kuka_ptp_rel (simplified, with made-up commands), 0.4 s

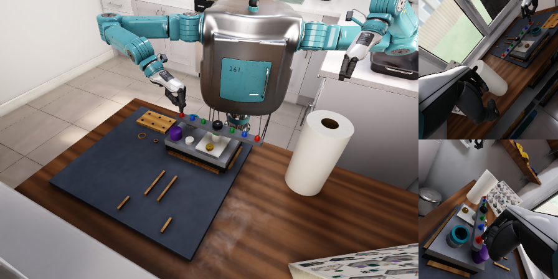R joints 103 80 -93 128 105 -42 -16, 415 -207 160, 13 21 -97, 50 83 24, 0, tips 21 44 80, 17 47 124, 6 44 74. L joints 122 89 -72 135 109 -84 21, 330 298 280, 0 0 -100, -87 50 0, 12, tips 17 -27 106, 18 -66 108, 7 -43 74. Torso joints 309. Base. Camera 1066 -28 650, -72 -9 -68, -14 99 2

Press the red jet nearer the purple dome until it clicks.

R: PTP_REL {A1 -0.45, A2 0.03, A3 -0.18, A4 0.15, A5 -0.45, A6 0.46, A7 0.00}
L: GRIP(12.8)
